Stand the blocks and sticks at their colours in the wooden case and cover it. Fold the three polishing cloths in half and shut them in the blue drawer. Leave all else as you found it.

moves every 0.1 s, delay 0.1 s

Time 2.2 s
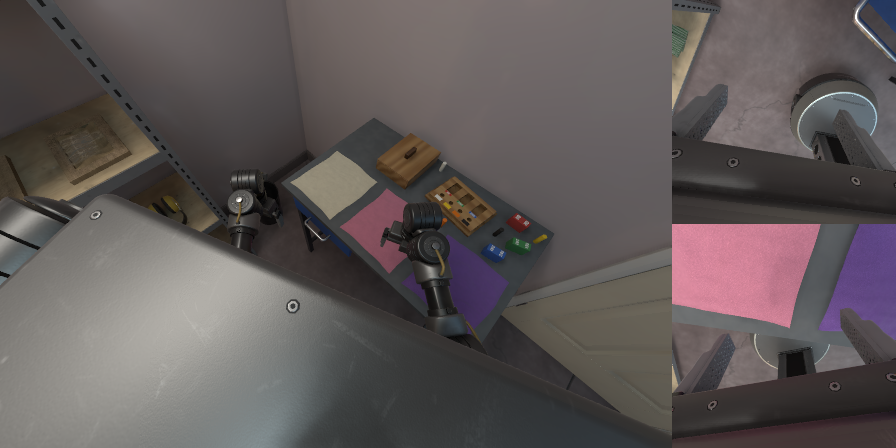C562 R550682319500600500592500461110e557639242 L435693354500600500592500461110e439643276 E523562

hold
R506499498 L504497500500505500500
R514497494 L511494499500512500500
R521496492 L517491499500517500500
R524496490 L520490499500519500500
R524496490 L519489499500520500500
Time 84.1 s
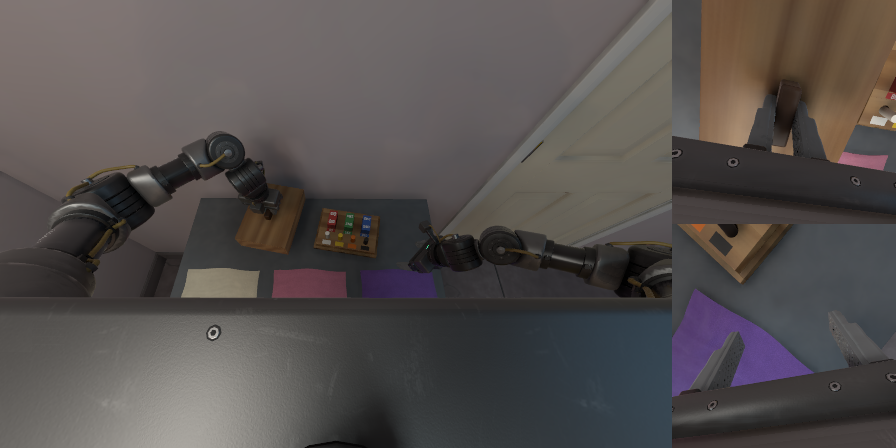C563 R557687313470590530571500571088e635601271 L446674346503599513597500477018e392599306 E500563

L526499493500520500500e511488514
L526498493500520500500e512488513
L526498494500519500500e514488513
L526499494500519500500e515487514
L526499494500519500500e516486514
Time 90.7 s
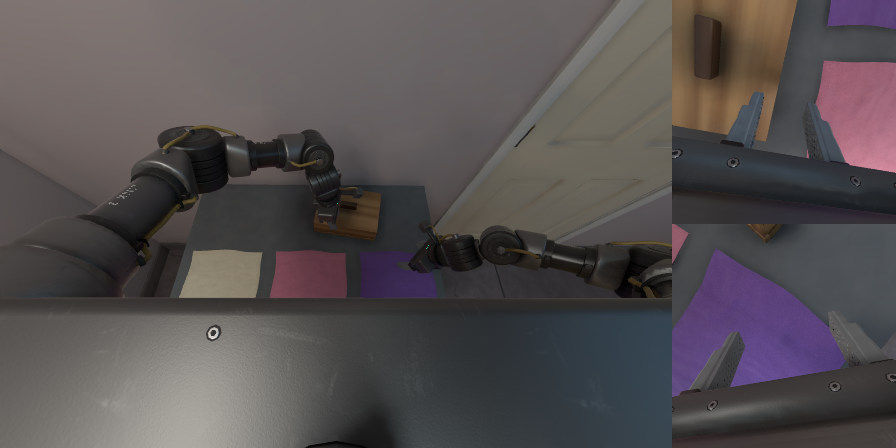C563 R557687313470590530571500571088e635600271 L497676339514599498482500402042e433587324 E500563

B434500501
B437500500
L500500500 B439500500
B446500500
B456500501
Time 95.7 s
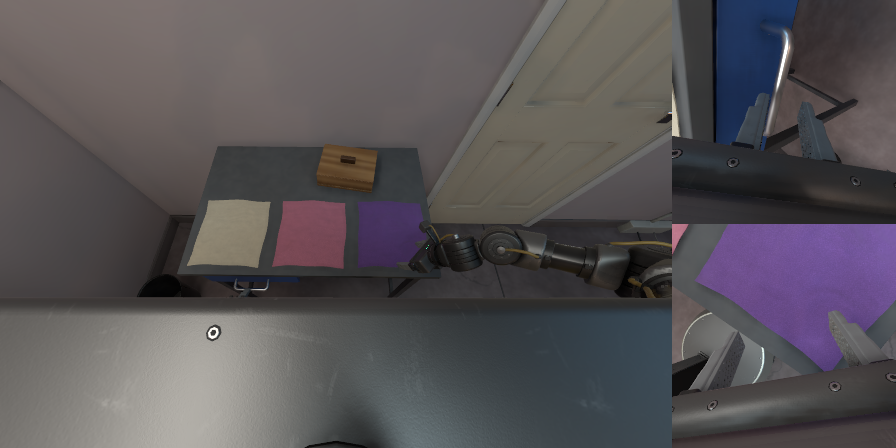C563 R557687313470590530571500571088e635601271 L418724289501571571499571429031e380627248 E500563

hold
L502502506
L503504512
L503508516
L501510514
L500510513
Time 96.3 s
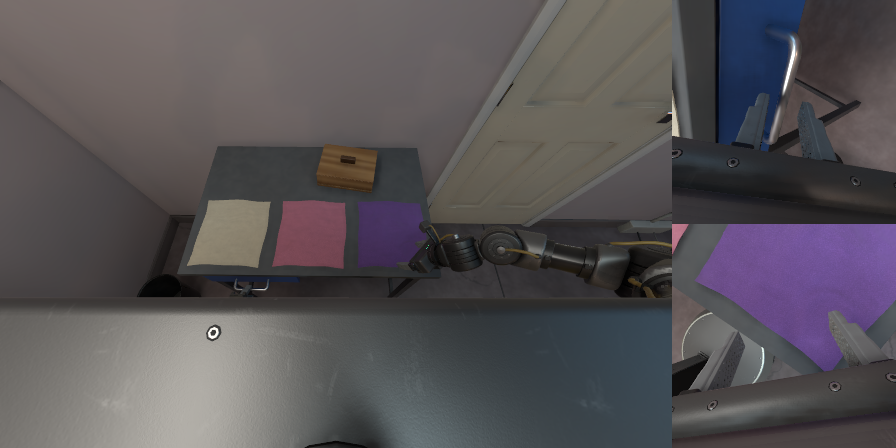C563 R557687313470590530571500571088e635601271 L419726293501571571499571429031e381628250 E500563

L500508510
L500505506
hold
hold
L500500499500500500469
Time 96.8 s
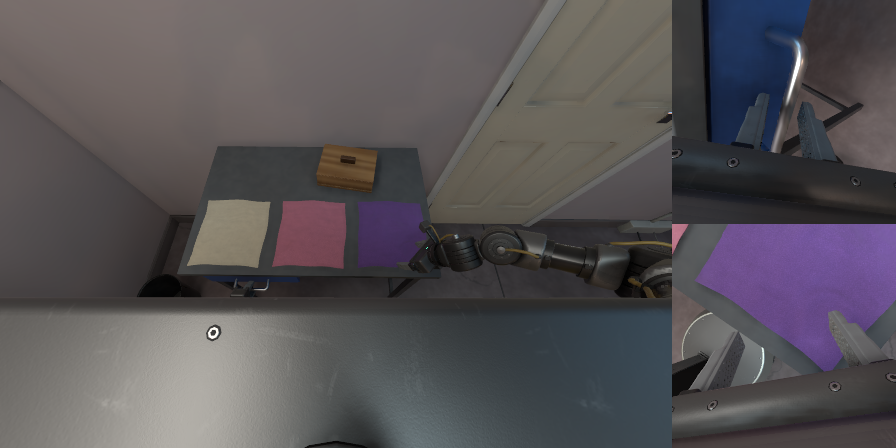C563 R557687313470590530571500571088e635600271 L419729297501571571499571429031e383629252 E500563

hold
hold
hold
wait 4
L500500495
L500500490
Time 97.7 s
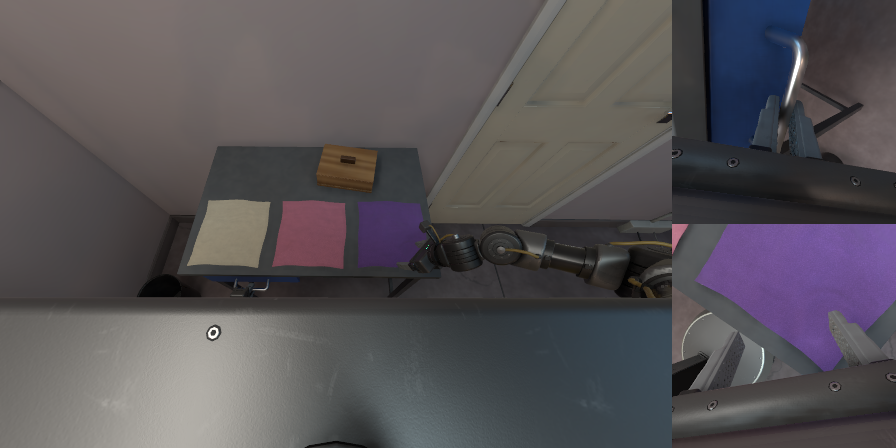C563 R557687313470590530571500571088e635600271 L419729297501571571499571429012e383629251 E500563

L500500483
L500500474e501502491
L500500467
L500500463
L500500460
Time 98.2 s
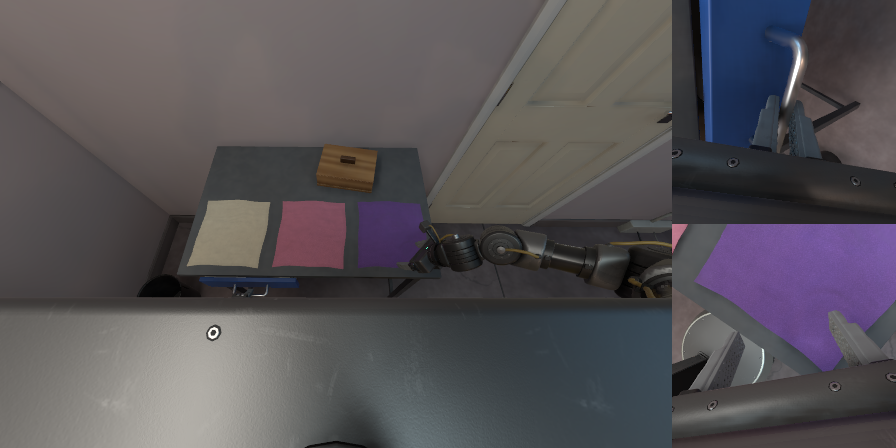C564 R557687313470591530571500571088e635600271 L419729290501570571500571430012e384630248 E500563

L500500459499500500500
L500500458
L500501459
L500501458e504503479
L500501458
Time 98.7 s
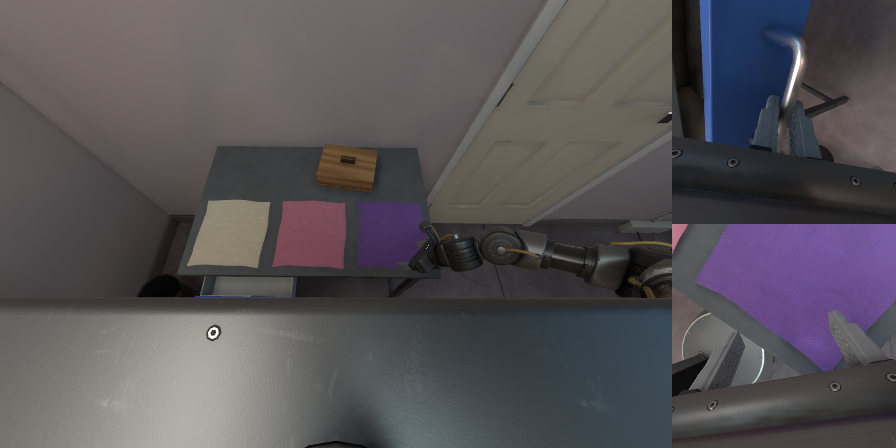C563 R557687313470590530571500571088e635600271 L419729273501570571500571430012e385631237 E500563

L500500460
L500500462e503499472
L500501466e502498470
L500501468e502497471
L500501472e502497474
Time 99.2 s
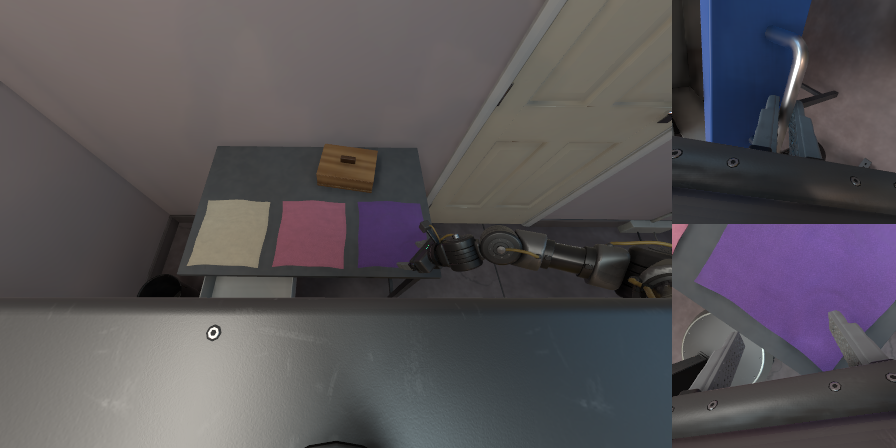C563 R557687313470590530571500571088e635600271 L419729258501570571500571430012e387632226 E500563

L500501475e502496477
L500501478
L500501481
L500501487
hold
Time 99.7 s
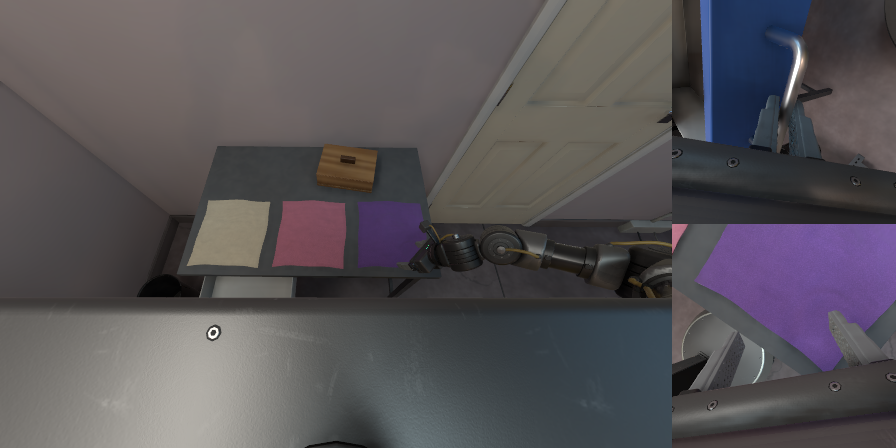C563 R557687313470590530571500571088e635600271 L418729249501570572500572430012e389631217 E500563

hold
hold
L500501490
L500501487
L500501485e501497487
L500501486e501496487
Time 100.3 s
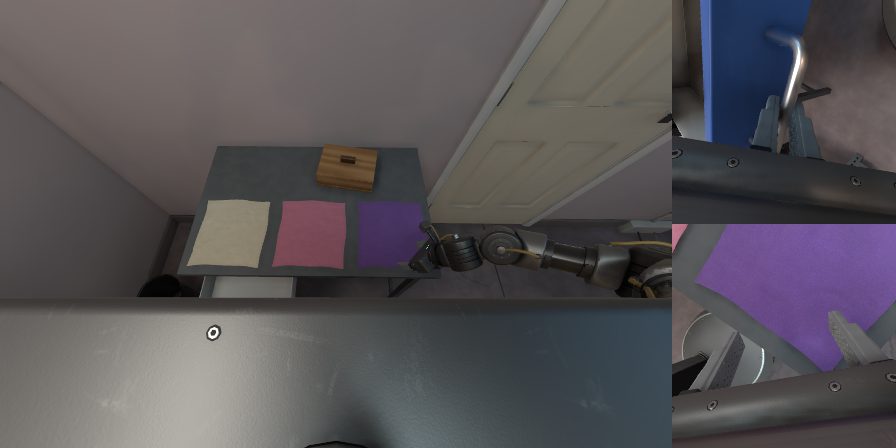C563 R557687313470590530571500571088e635600271 L418729247501570572500572430012e389631215 E500563

L500501488
hold
hold
hold
L500501490
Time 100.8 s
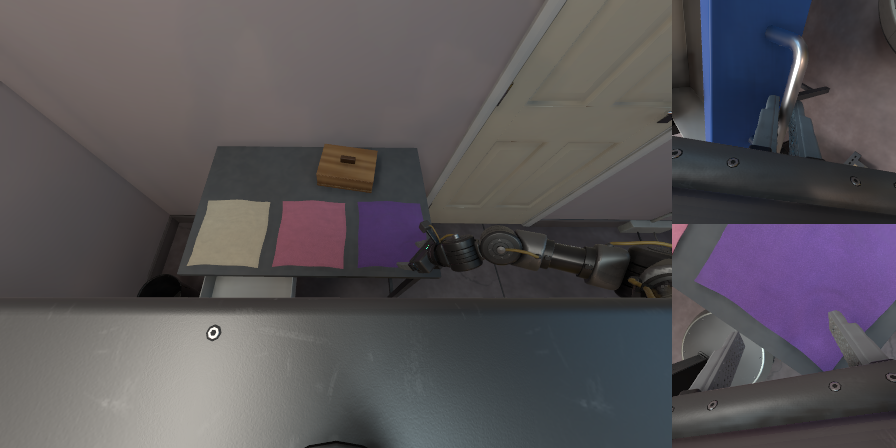C563 R557687313470590530571500571088e635600271 L418729245501570571500572430012e390631212 E500563

L500501486
L500501483
L500501484
L500501488
hold
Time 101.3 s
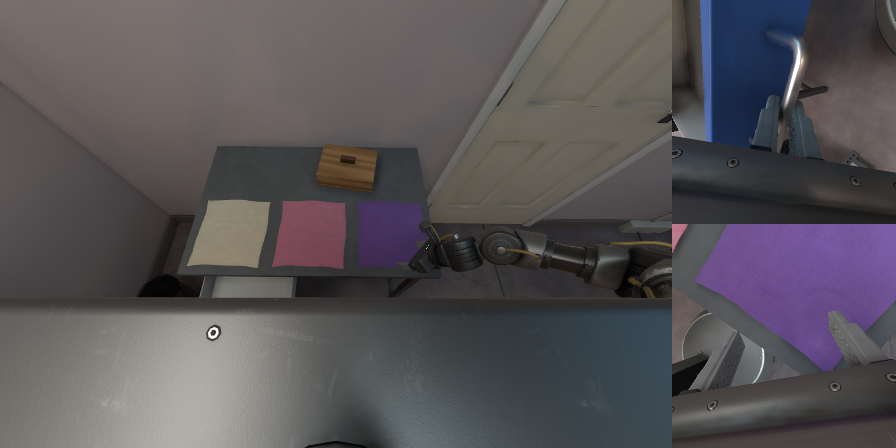C563 R557687313470590530571500571088e635600271 L418729241501570572500572430012e391630210 E500563

hold
L500501490e500497491
L500501486e501496487
L500501483e503496485
L500501484e503497488
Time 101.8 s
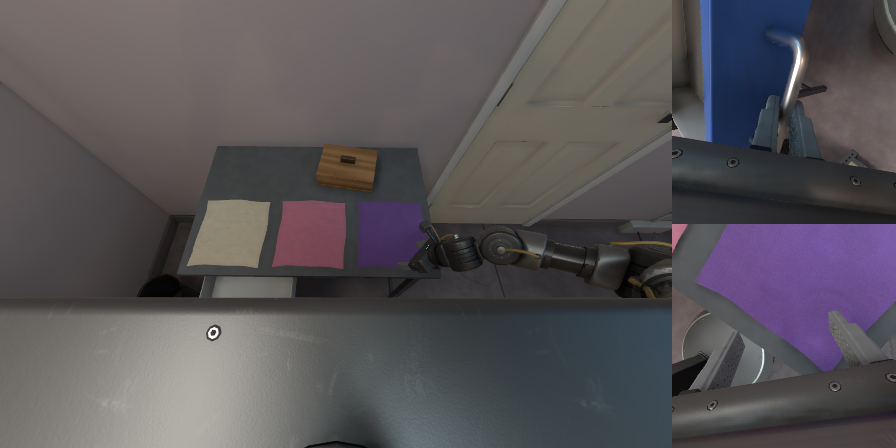C564 R557687313470590530571500571088e635600271 L418729239501570571500571430012e391630207 E500563

L500501487e502497492
hold
hold
hold
hold
L500501490
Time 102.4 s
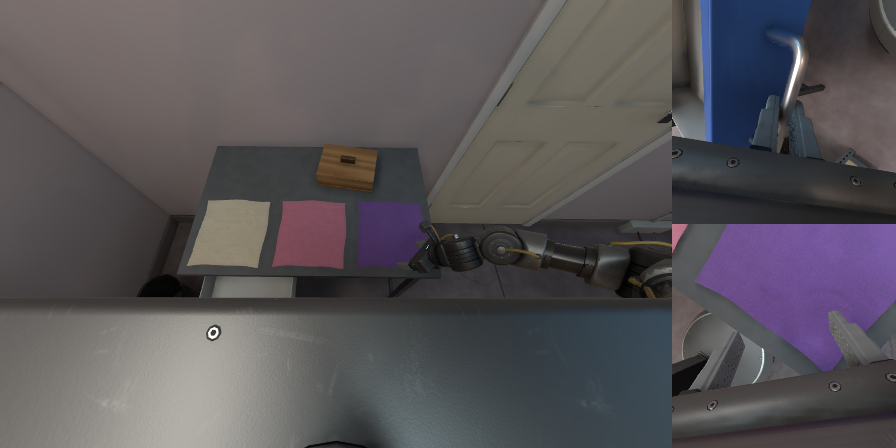C563 R557687313470590530571500571088e635600271 L418729237501570571500571430012e392629204 E500563

L500501487
L500501484
L500501485
L500501487
hold
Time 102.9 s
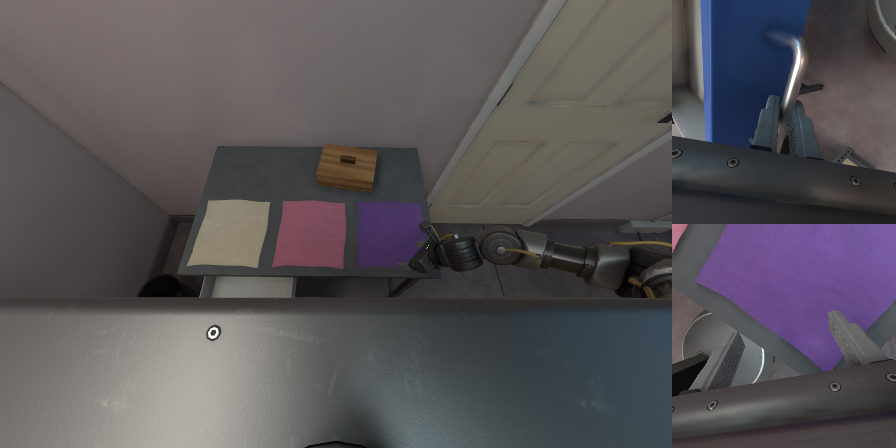C563 R557687313470590530571500571088e635600271 L418729234501570572500572430012e394629202 E500563

hold
hold
L500501491
L500501487
L500501483
L500501484
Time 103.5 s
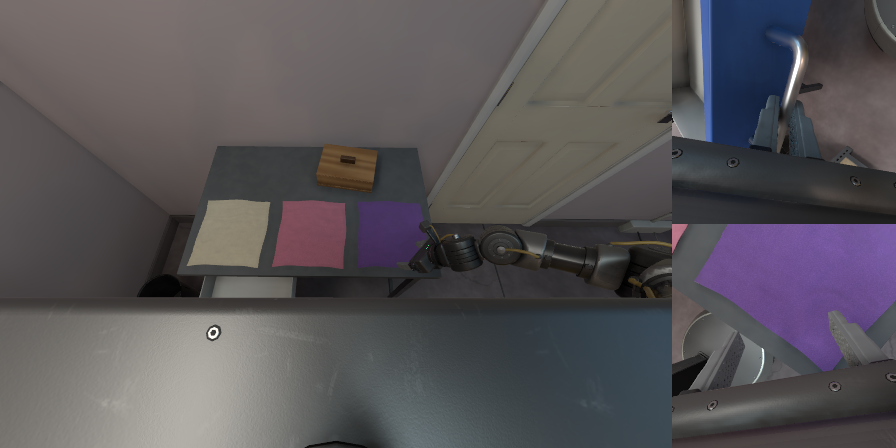C563 R557687313470590530571500571088e635600271 L418729231501570572500572430012e395629201 E500563

L500501488
L500501492
hold
hold
L500501496499500501521
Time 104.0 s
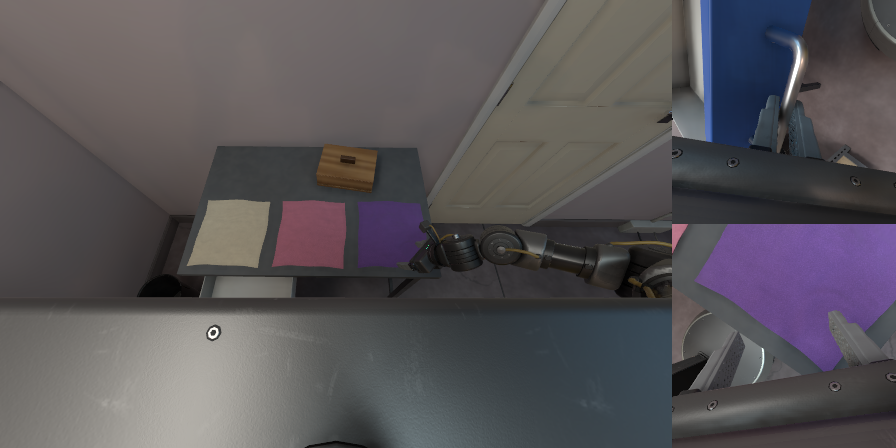C563 R557687313470590530571500571088e635600271 L418729229501570572500572430012e396629199 E500563

L500501498
L500500499
L499500502499500500500
L499500501
hold
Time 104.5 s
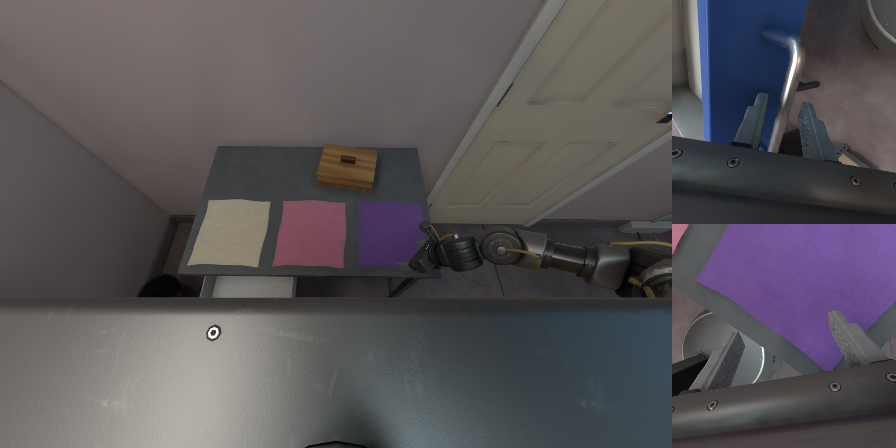C563 R557687314470590530571500571088e635600272 L418729229501571571499571429033e395629200 E500563

hold
hold
hold
R499500502500498499500 L500493493
R497501504500497499497 L500485486e491489487
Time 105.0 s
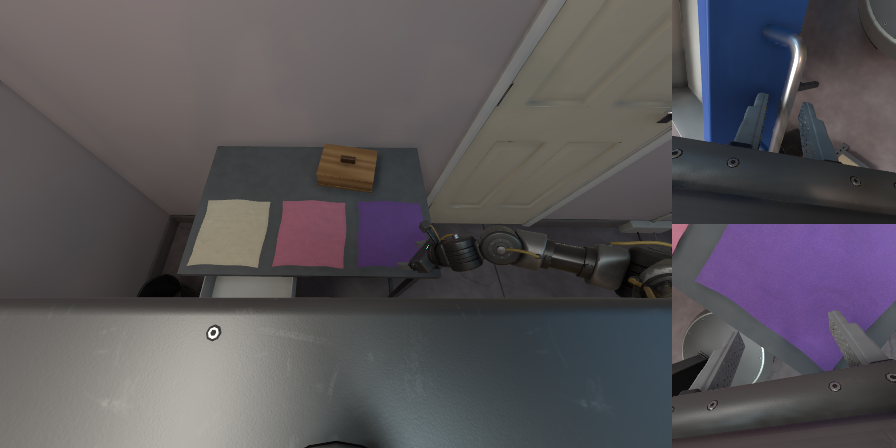C563 R557687314470590530571500571088e635600272 L418729229501571571499571429033e395628200 E500563

R496501507499495498500 L501475482496499499500e478480484
R496502507499494497500 L502470486492497499500e467474488
R495502509499493497500 L503468496488495498500e461474500
R493503510499492497496 L505471506484494498500
R494502512499491496500 L506473516482494497500
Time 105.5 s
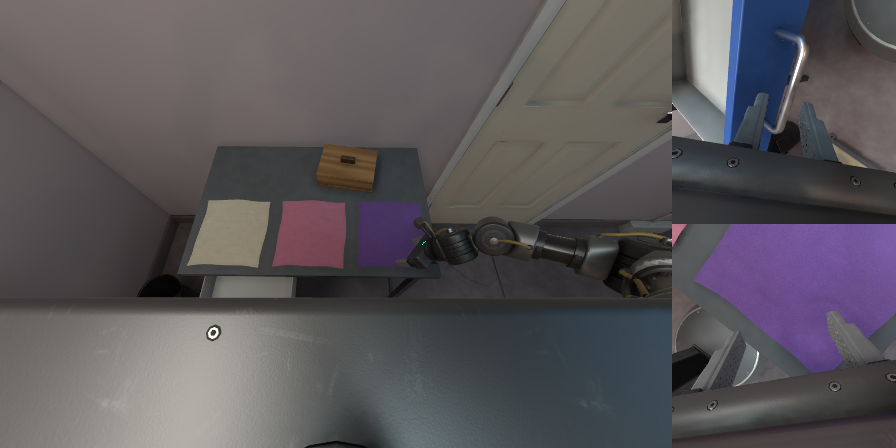C563 R555688317470592527564498577085e632601277 L419718223499578563503563422033e383619196 E500563

R493502512499491495497 L508476525482495497500
R493502513499490495500 L509481536484495497500
R492503513498490496500 L510487546486495497500
R493503513498490496500 L511492551487496498500
R493502512499490495495 L510495551488497498500
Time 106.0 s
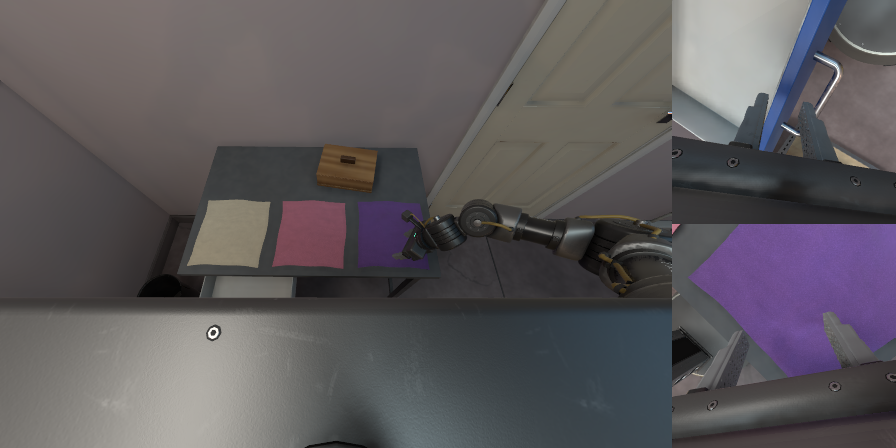C563 R551689323473594520551496586078e625602286 L422707236498592538513538408033e369614208 E500563

R493502511499492496500 L508496543490497498500
R494501509499493497500 L506496535491497499500e488498540
R496501507499494497500 L506497529492498499500e489496539
R497501506500495497500 L506497528493498499500e492496534
R497501506500496498500 L505497524494498499500e497499525
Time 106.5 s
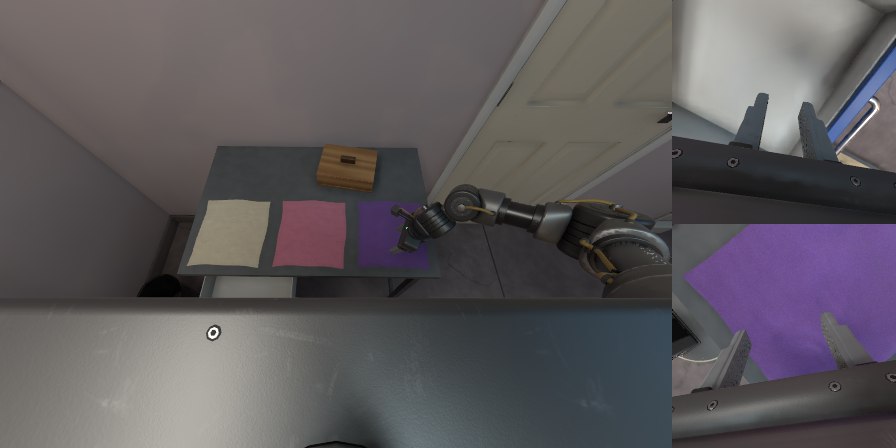C563 R548690328477596515538495592073e618601293 L427705257498598522518521404033e364614227 E500563

R497501506499495498497 L505497522494498499500
R497501506499495498500 L505498520494498499500
R497501505499496498500 L504499521494498499500e515514522
R496502507500495498497 L508499526494498499500e520517538
R495501509500493497500 L511498532493498499500e526518550
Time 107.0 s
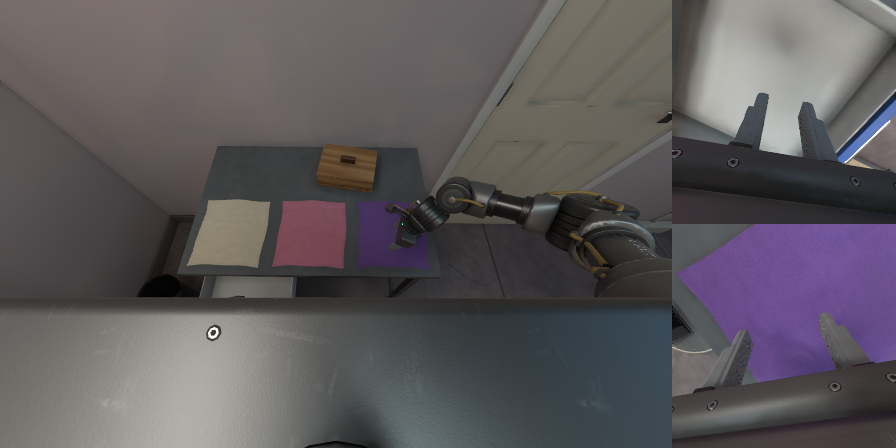C563 R547691330479597512530495595070e614601297 L429703269499599513521513403033e366617238 E500563

R495502511499492496500 L515497536492498499503e531517555
R494502512499491496500 L522496540492498499500e534510564
R494502512499491496495 L529496541493498500505e535502571
R493502512499490496500 L535495541495498500500e536495573
R492502513499490496500 L538495539e537489568
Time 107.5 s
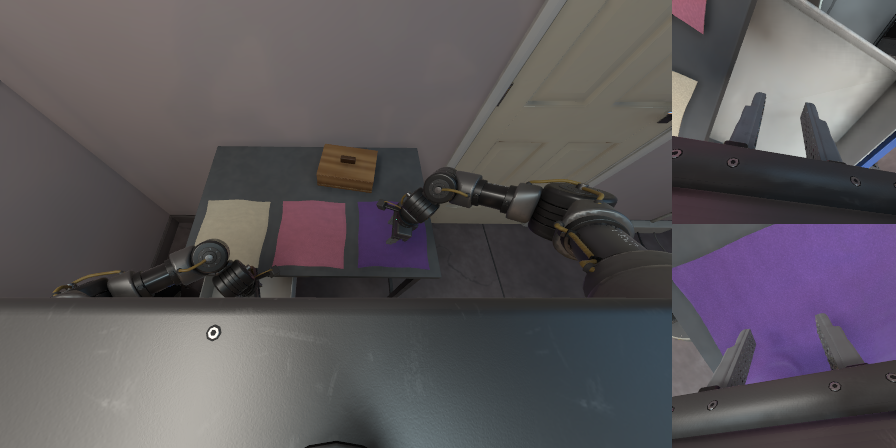C563 R544692336484598509516494598063e607600303 L438701287500600503524503403038e380622266 E500563

R493502513499490495500 L540495538e538485561
R493502513499490495495 L541495538499500500505e540482557
R493502512499490495500 L541495538e542479553
R494502512499491496500 L540495537e543475549
R494502512499491496500 L541494538e544475543
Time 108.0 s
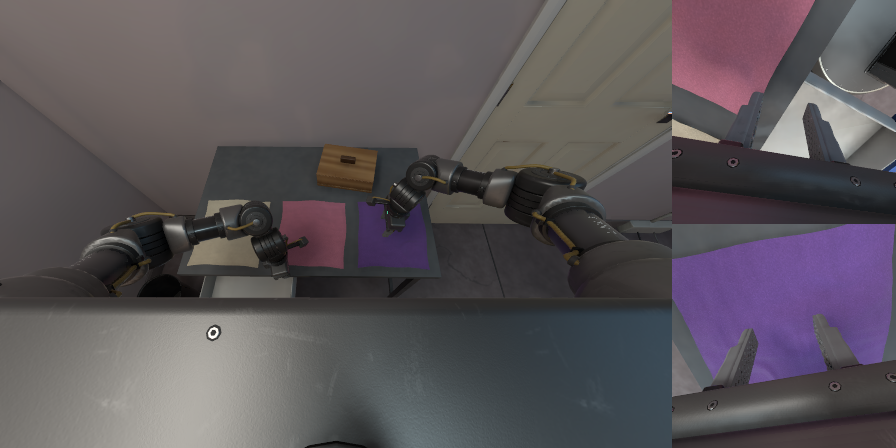C563 R541693342490599504498496600058e595598311 L457699307500600500525500403043e399615297 E500563

R495502511499492496497 L541494538500500500505e546481533
R495502510499493496500 L541494538e546487523
R495500509499493497500 L539495536e545490516
R495500508499493498500 L536495534e543490513
R496501507499494498497 L532496530501500500503
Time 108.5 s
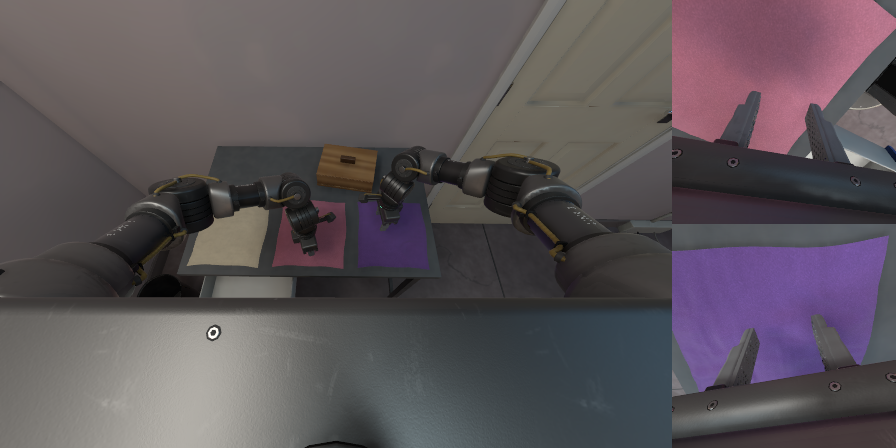C563 R538694348496600501485498599055e585596316 L477696326500600500525500403048e422606312 E500563

R497501506500495498500 L529495526
R497501506500496498500 L524496522
R498500505500497498500 L518497518
R498500503500498498500 L513499512
R498500501500498499500 L507499506
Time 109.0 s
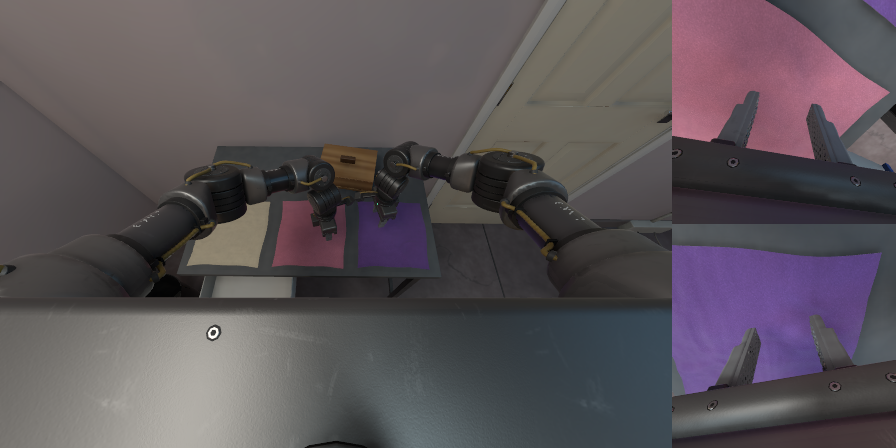C563 R536694351499600500476500597052e578595318 L490694338500600500525500403051e440601315 E500563

hold
hold
R500500500 L500500500
hold
B501500493
B503500479
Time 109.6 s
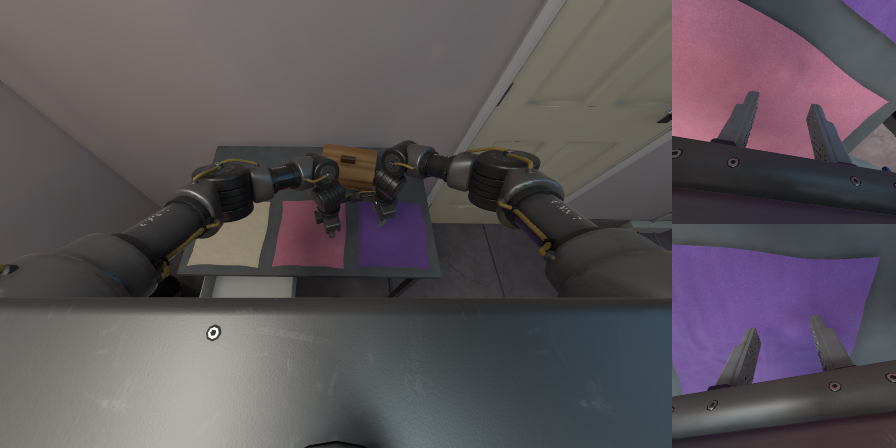C563 R536694351500600500475500597052e577595318 L492694340500600500525501403051e443601316 E500563

R502500500 L501500500 B506500461
B508500446
L503500501 B509499437
L503500500 B509499436
R501500499500501500500 B509500442
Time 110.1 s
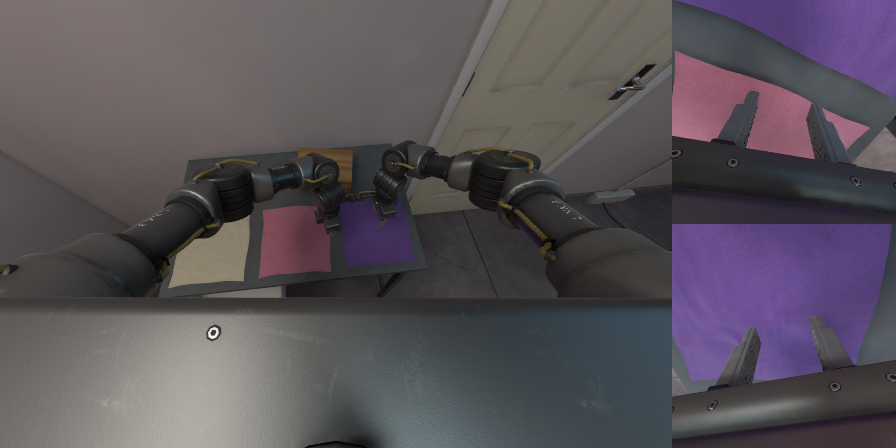C563 R536694351500600500475500597052e578595318 L493694340500600500525500403051e443601315 E500563

R499499498 B507500454
R498499499 B505500471
L497500500
R497499500500499500500 L497500500
hold
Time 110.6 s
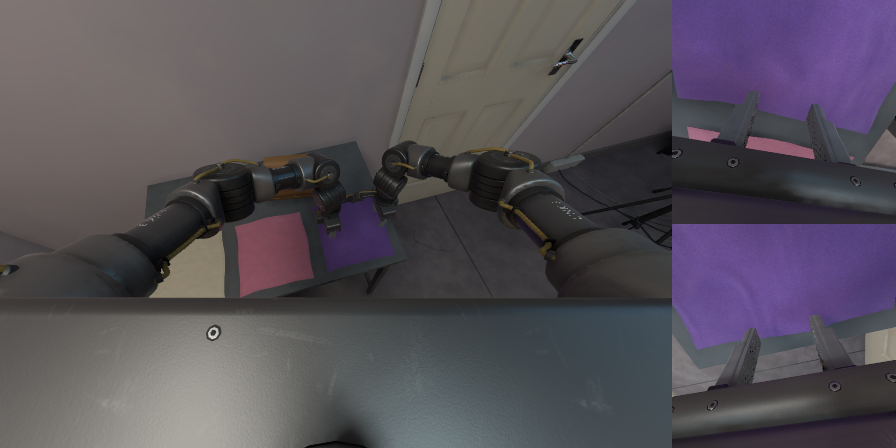C563 R536694351500600500475500597052e577595318 L492694340499600500525501403051e442601316 E500563

hold
hold
hold
R500510500 L500510500
R499520500 L499519499
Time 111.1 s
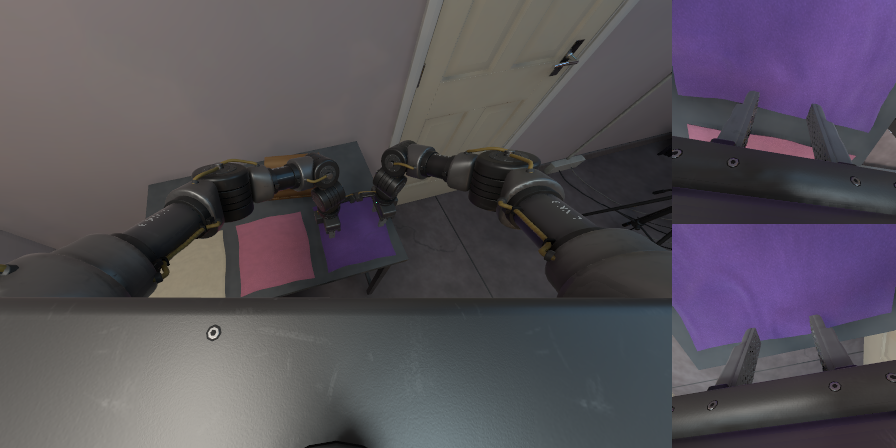C563 R536694351500600500475500597052e577595318 L492694340500600500525501403051e442601316 E500563

R499525499 L498525498
R499523500 L499524499
R500520499 L500519499500500500500
R500514499 L501513499
R501507500 L500507499
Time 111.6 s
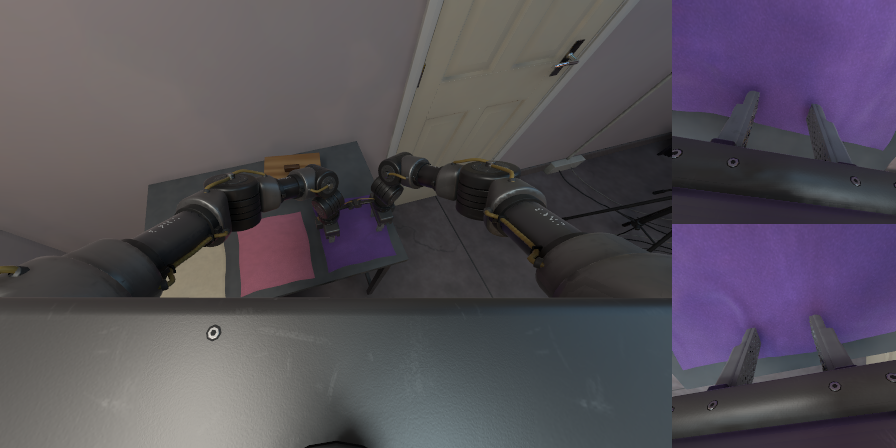C563 R536704351500600500475500597052e572600316 L492705340500600500525500403051e447605312 E500563

R500502500
R500501500500500500497
hold
hold
hold
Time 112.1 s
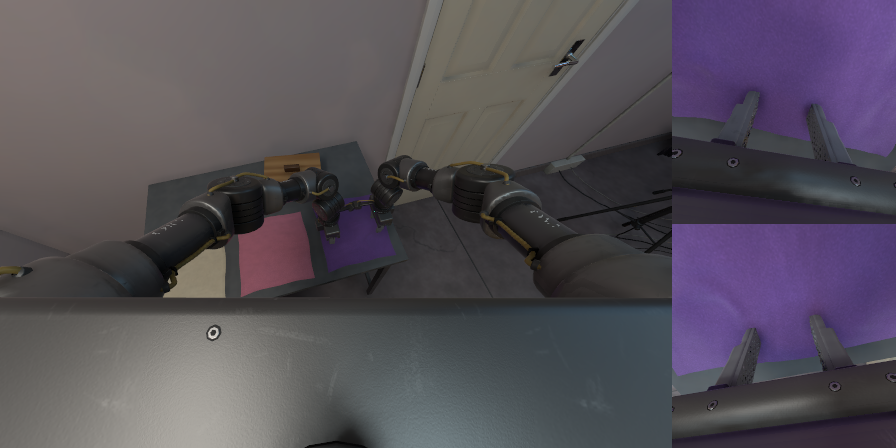C563 R536706351500600500475500597050e570601315 L492706340500600500525500403051e448606312 E500563

hold
hold
L500501501
R500502500500500500503 L500502501
hold
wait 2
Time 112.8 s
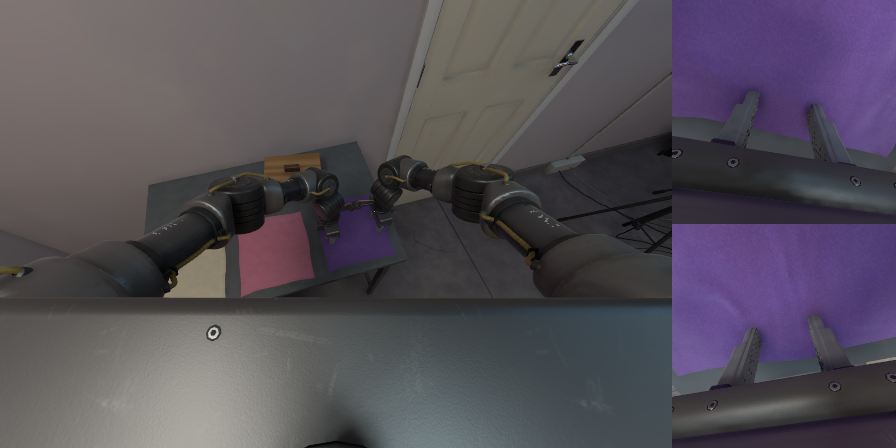C563 R536706352500600500475500597050e570601316 L492706340500600500525500403051e448606312 E500563

R499502500500500500503
R499502500500500500503
hold
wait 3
R500502499500500500490 L500502500500500500492
R500502499500500500490
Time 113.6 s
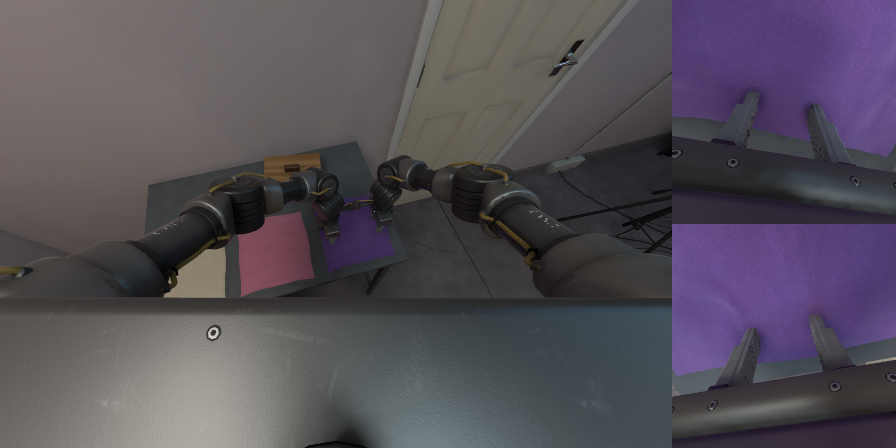C563 R536706352500600500475500597052e570601316 L492706340500600500525500403051e448606312 E500563

R500502500500500501490
hold
hold
R500502500500500500500
R500502500500500500494 L500502501500500500493
hold
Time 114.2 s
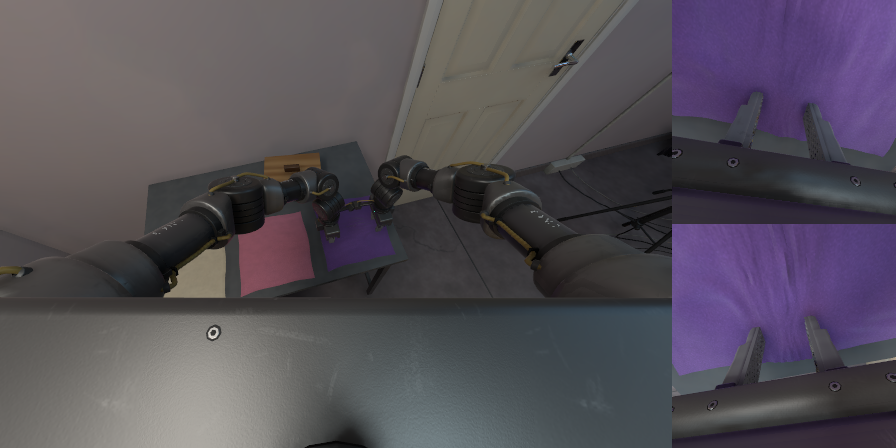C563 R536706351500600500475500597043e571601316 L492706340500600500525500403043e448606312 E500563

hold
L500502500
R500502501500500500492 L500502500500500500492
hold
hold
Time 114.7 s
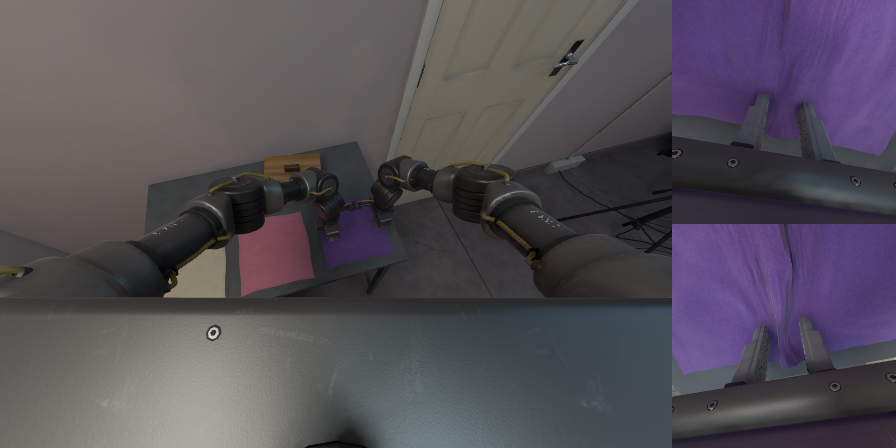C563 R536706351500600500474500597031e571601316 L492706340500600500525500403030e448606312 E500563

hold
R500502501500500500493 L500502501500500500493
hold
hold
hold
R500502500500500500492 L500502501500500500493
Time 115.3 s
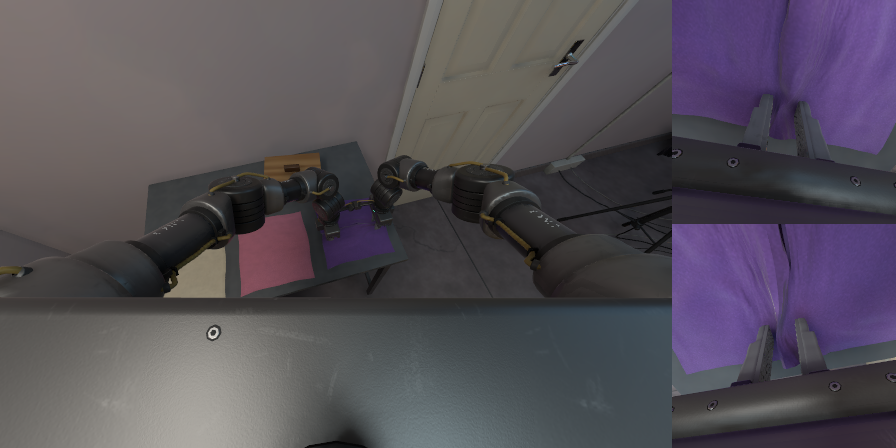C563 R536706351500600500474500597024e570601316 L492706340500600500525500403024e448606312 E500563

hold
hold
hold
R500502501500500500494 L499502501500500500493
hold
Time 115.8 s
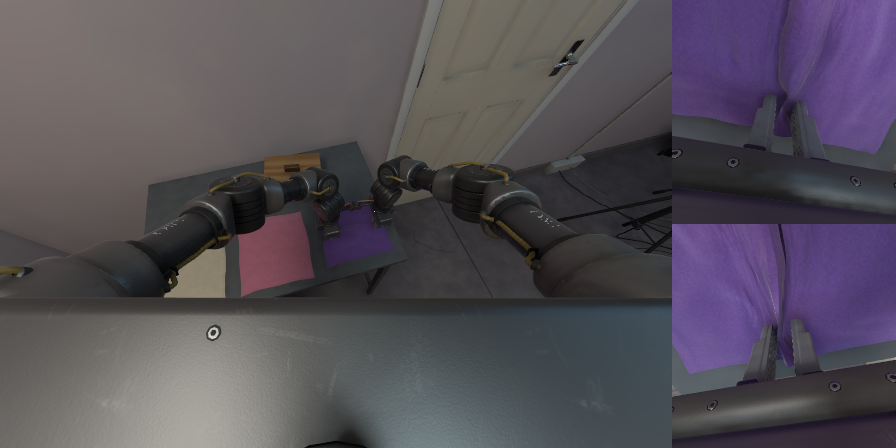C563 R536706351500600500474500597012e570601316 L492706340500600500525500403012e449606312 E500563

hold
hold
R500502500500500500494 L500502501501500500494
R500502500500500500494 L500502501501500500494
hold
hold
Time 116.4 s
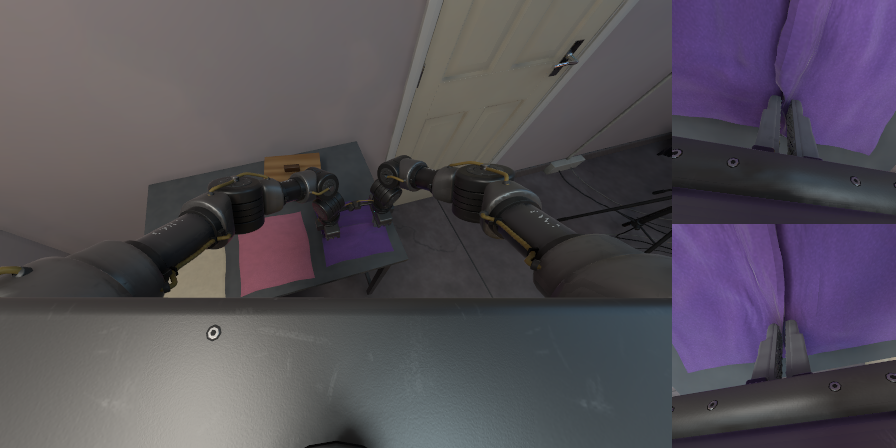C563 R536706352500600501474499597006e570601316 L492706340500600500525500403009e448606312 E500563

hold
R501503499499500500490
hold
R502504499
hold
hold
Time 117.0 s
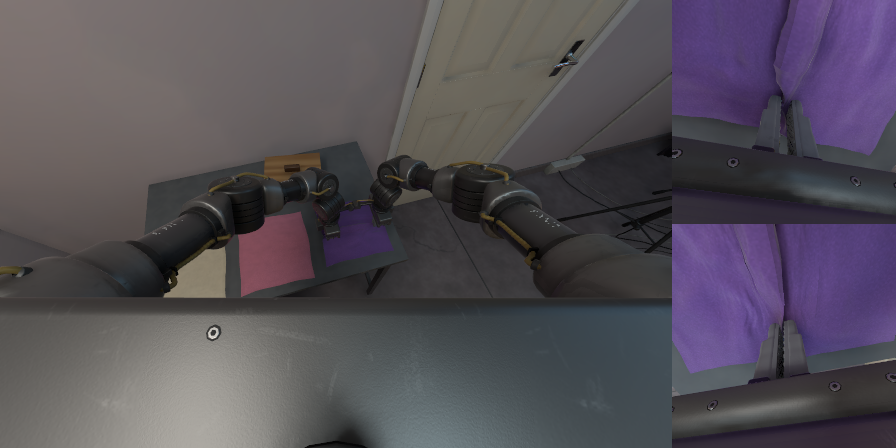C563 R535706352500600500474499597003e570601316 L493706340500600500525500403009e448606312 E500563

hold
hold
R503499499 L499499501
R503495499 L499495501
R502490500 L500490501
